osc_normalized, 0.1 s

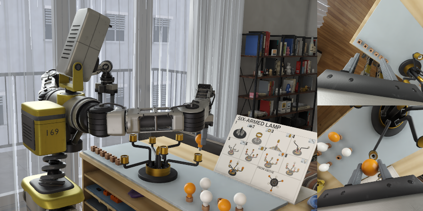R 517 -222 204, -1 2 -100, 31 95 1, 43. L 391 350 267, 0 1 -100, 43 -90 0, 60. Base. Camera -500 -1215 613, 61 77 -18, 79 -62 3

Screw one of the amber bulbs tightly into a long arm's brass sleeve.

[0.001, 0.020, -0.024, 0.007, -0.004, 0.050, 0.30, 0.000, 0.000, 0.000, 0.000, 0.000, 0.000, -0.09, 0.000, 0.000, 0.000]
